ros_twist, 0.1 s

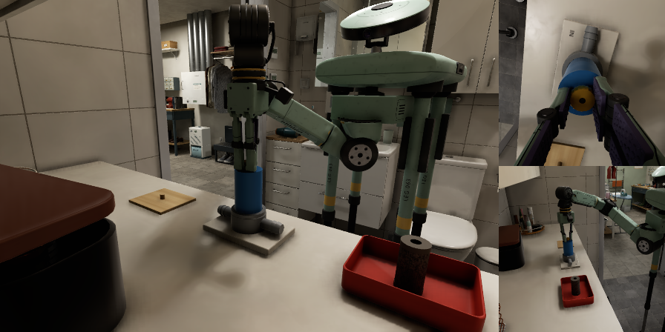R 702 -18 164, 0 0 -100, 94 35 0, 25. Base. Camera 1092 363 297, -69 -67 -26, -70 72 0

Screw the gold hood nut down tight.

twist: {linear: {x: -0.002, y: -0.004, z: 0.000}, angular: {x: 0.00, y: 0.00, z: -1.82}}
gripper: {position: 0.015}
cmd_vel: {linear: {x: 0.000, y: 0.000}, angular: {z: 0.00}}
